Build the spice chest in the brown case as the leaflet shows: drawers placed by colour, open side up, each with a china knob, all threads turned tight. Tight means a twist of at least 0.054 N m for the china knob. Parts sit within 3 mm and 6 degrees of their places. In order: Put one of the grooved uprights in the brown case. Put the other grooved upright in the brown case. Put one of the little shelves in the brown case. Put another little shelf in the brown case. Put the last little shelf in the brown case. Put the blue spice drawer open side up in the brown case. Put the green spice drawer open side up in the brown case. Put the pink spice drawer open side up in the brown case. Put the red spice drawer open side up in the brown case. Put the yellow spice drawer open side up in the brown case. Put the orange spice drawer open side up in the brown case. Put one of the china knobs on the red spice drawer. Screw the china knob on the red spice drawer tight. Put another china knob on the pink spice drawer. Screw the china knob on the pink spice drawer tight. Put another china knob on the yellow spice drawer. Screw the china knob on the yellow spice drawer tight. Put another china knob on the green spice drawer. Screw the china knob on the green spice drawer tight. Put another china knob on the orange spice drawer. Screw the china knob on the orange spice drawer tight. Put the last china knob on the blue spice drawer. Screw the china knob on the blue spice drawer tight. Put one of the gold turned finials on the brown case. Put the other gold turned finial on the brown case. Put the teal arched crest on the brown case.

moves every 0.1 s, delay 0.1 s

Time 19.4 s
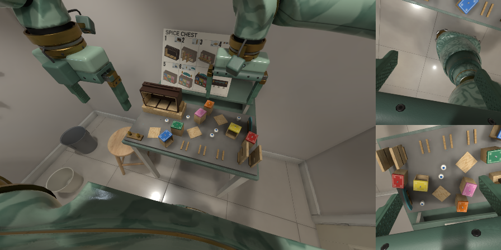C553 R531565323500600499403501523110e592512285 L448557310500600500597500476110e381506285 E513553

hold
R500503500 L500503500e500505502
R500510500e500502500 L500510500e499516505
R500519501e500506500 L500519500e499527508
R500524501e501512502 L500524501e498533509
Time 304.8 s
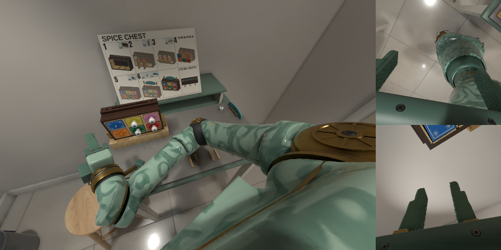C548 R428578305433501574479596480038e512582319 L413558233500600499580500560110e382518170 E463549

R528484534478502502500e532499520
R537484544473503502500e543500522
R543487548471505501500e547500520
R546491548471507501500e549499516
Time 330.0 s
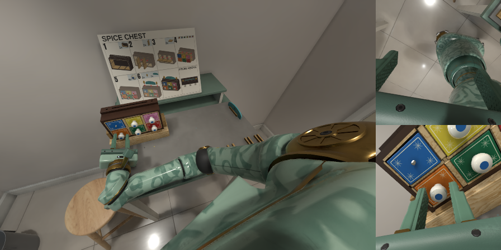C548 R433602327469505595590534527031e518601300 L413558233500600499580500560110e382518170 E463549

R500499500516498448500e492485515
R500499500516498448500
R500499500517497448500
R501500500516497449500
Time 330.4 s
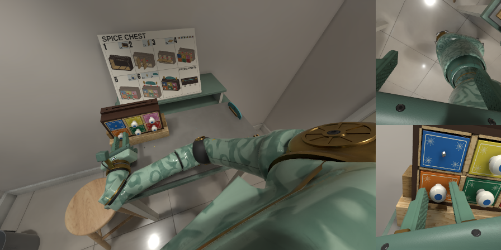C548 R433602327469505595584455530031e515595307 L413558233500600499580500560110e382518170 E463549

R501499500516498448500
R500499500516498449500
R499499499517497449500e490482511
R500500499517497448500
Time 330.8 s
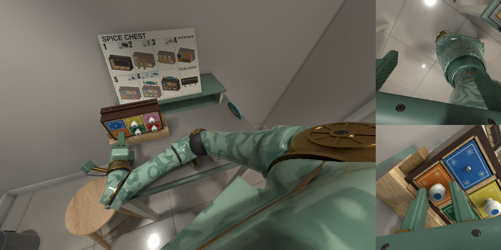C548 R433602327469505595527405514031e512590311 L413558233500600499580500560110e382518170 E463549

R500499500517498448500
R500500500516498448500
R500499500515498451500
R501499500509499470500
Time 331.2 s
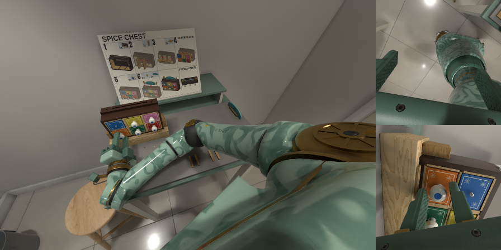C548 R433602327469505595461408492031e508583315 L413558233500600499580500560110e382518170 E463549

R500499500503500489496
R500500499
R500500499500500501496
hold
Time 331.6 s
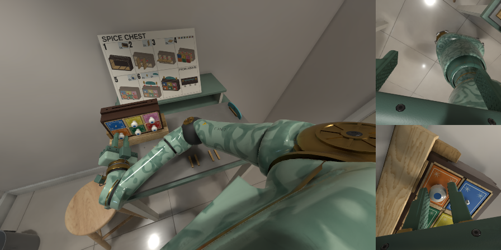C548 R433602327469505595437424484027e507580316 L413558233500600499580500560110e382518170 E463549

R501499500500500500496
hold
R500499500499500504496
R500500500493501522500
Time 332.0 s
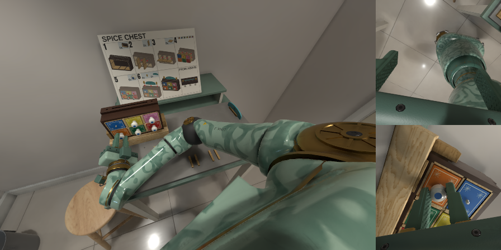C548 R433602327469505595438423484022e507580316 L413558233500600499580500560110e382518170 E463549

R501500500487502541500e506511496
R501500500484502550500
R501500500483502551500
R501500500483503551500
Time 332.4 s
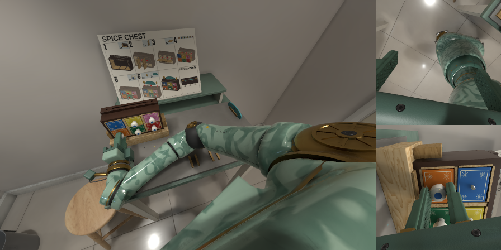C548 R433602327469505595492400502022e509584314 L413558233500600499580500560110e382518170 E463549

R501500500483503551500
R500500500483502552500
R500500500483502552500
R501500500483503552500e507513490
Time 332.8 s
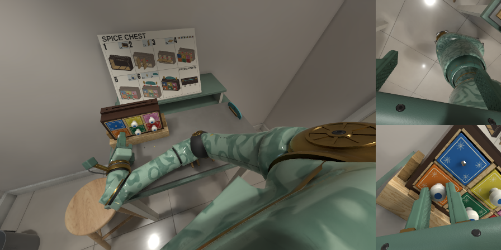C548 R433602327469505595563426525022e513592310 L413558233500600499580500560110e382518170 E463549

R501499500484503552500
R501499500484503552500
R501499500484503552500
R501499500484504552500
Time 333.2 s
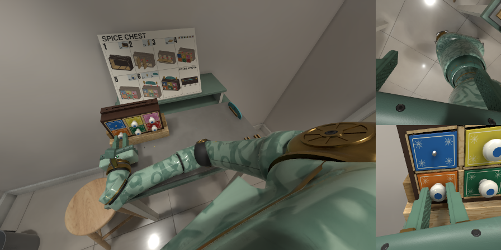C548 R433602327468505595595498532022e516597305 L413558233500600499580500560110e382518170 E463549

R501500500483504552500e504511485
R501500500483503552500
R501500500483503551500
R501500500483503552500
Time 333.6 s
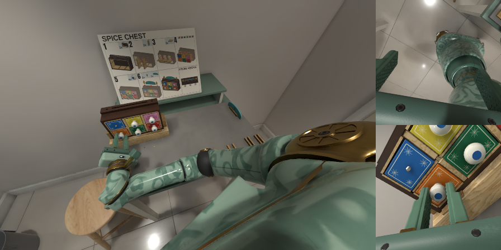C548 R433601327469505595568570519022e519602299 L413558233500600499580500560110e382518170 E463549

R500500500483503552500e503508483
R500500500483503552500
R500500500483502548500
R500500500489501531500
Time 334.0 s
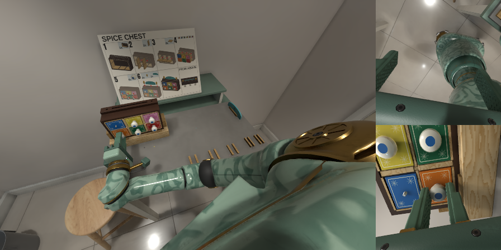C548 R433601327469504595499600495022e520606291 L413558233500600499580500560110e381518170 E463549

R500500500496501511510
R500500500499500501509
hold
R501499500500500500500
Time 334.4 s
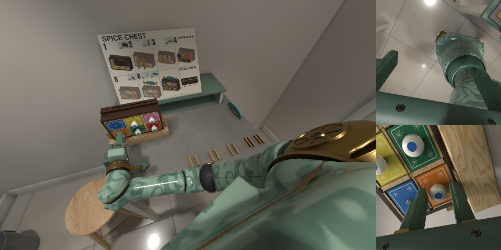C548 R433601327469505595481598489031e521607288 L413558233500600499580500560110e382518170 E463549

hold
hold
R500500499507499478500e498496510
R500500499514498457500
R500499501517497448500
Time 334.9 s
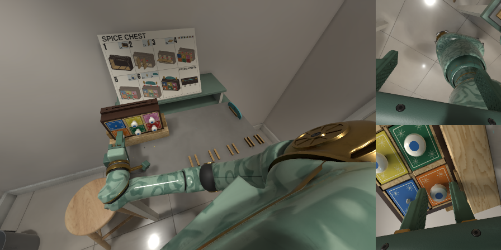C548 R433601327469505595493599492031e521607290 L413558233500600499580500560110e382518170 E463549

R501499501516497449500
R501499500516498449500e496490518
R500500499517498448500
R500500500517497448500
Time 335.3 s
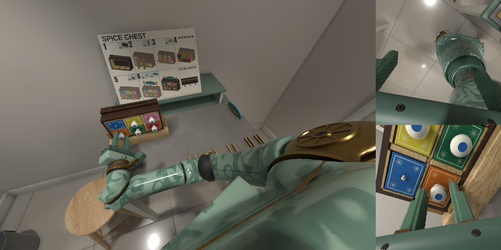C548 R433601327469505595563576516031e519603297 L413558233500600499580500560110e381518170 E463549

R501500500516497448500
R501499500516498448500e493487516
R500499500517498449500
R500499501517497448500
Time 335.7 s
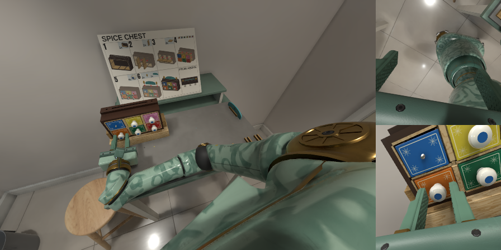C548 R433602327469505595595504531031e517599303 L413558233500600499580500560110e381518170 E463549

R500500500516497449500
R500500500516498449500
R500499500517498449500e491484512
R500499499516497449500
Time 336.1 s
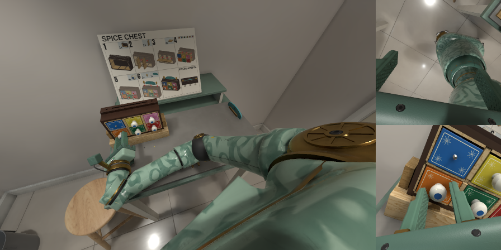C548 R433602327469505595567431526031e514593309 L413558233500600499580500560110e381518170 E463549

R500499500516498448500
R500500500517498448500
R500499500517498448500
R500499500516498448500e490481509
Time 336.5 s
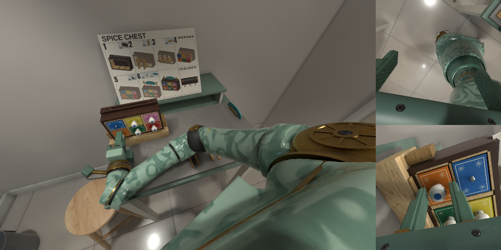C548 R433602327469505595498400504031e510586313 L413558233500600499580500560110e382518170 E463549

R500499499514498452500
R500499499509498470500
R501500500503499489496
R501500500
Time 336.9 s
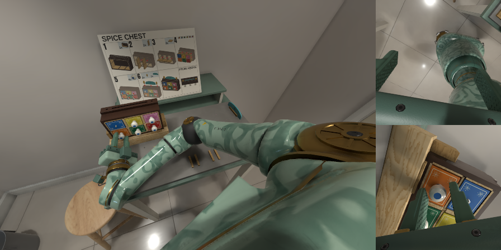C548 R433602327469505595439423484031e507580316 L413558233500600499580500560110e382518170 E463549

R500499500500501501496
R500499500500500501496
R500500500500500500496
R500500500500500500496
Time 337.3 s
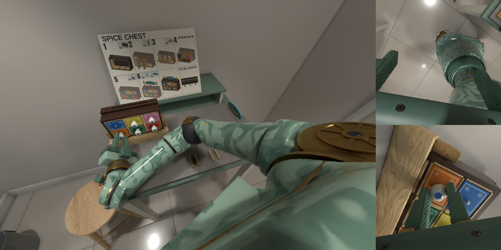C548 R433602327469505595438423484024e507580316 L413558233500600499580500560110e382518170 E463549

hold
R501499500500500500496
R501499500499500504500
R500500500493501522500
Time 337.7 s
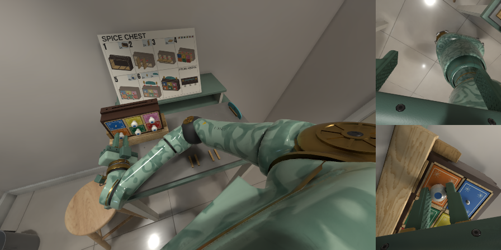C548 R433602327469505595438424484023e507580316 L413558233500600499580500560110e382518170 E463549

R500500500486502542500
R501500500483503552500
R501500500482503554500
R501500500483503553500e509515492
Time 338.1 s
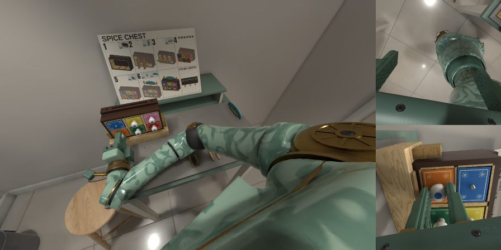C548 R433602327469505595494400503023e509585314 L413558233500600499580500560110e382518170 E463549

R501500500483502553500
R501500500483502553500
R501500500482503554500
R500499500483503554500
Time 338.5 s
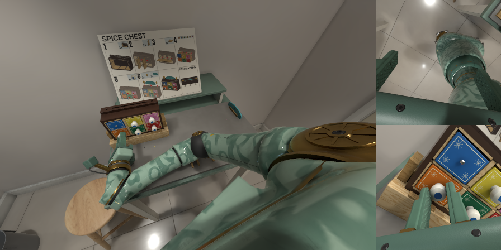C548 R433602327469505595566429526023e513592310 L413558233500600499580500560110e382518170 E463549

R500499500483503554500e507513487
R501499500483503554500
R501499500483503554500
R501500500484503553500
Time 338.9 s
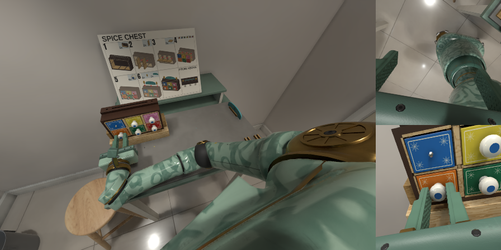C548 R433602327469506595595496532023e517598304 L413558233500600499580500560110e382518170 E463549

R501500500483504554500e505511485
R501500500482503554500
R501500500483503552500
R501500500486503545500
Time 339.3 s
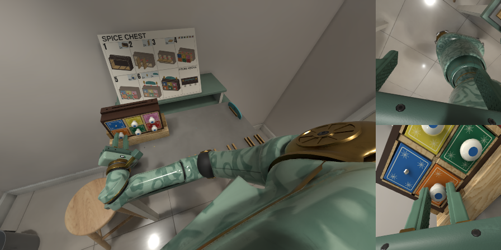C548 R433601327468505595561578516023e519603298 L413558233500600499580500560110e382518170 E463549

R501500500488502536500
R501500500489502531500e502504491
R501500500490502530500
R501500499490502530500
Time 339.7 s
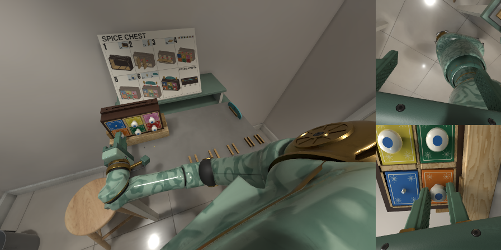C548 R433601327469505595514599499023e520606292 L413558233500600499580500560110e382518170 E463549

R501500499491501527500
R501500499494501518500
R500500499498500507511
hold
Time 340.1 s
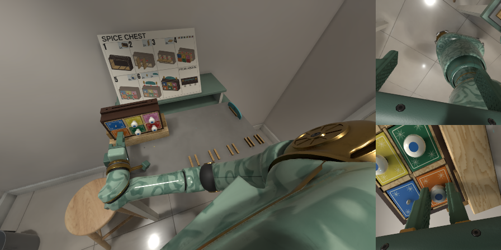C548 R433601327469505595482598489022e521607288 L413558233500600499580500560110e382518170 E463549

hold
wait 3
R504497489499500501500
R508493480499500503500
R511483483498501507500e504504492
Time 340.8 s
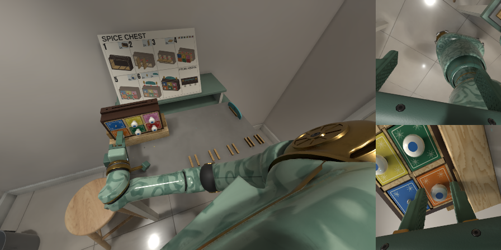C548 R434601325469505595481597488034e521608287 L413558233500600499580500560110e382518170 E463549

R510476493497501510500e502501501
R506482499498501507500e498494516
R502492501499500503500e494488529
Re491483534
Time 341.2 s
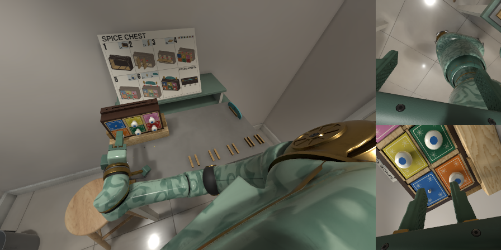C548 R437594321469505595471594485034e522608288 L413558233500600499580500560110e381518170 E463549

Re490481533
R500499500500501500500e489480529
Re488479526
Re488478524
